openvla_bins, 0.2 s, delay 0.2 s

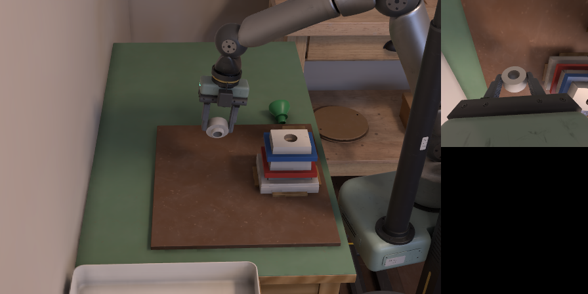R -7 -51 1612, -15 83 53, 98 7 16, 53. Base. Camera 1904, 2 -79 -61

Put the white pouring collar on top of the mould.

158 124 115 175 124 126 99 128 128 128
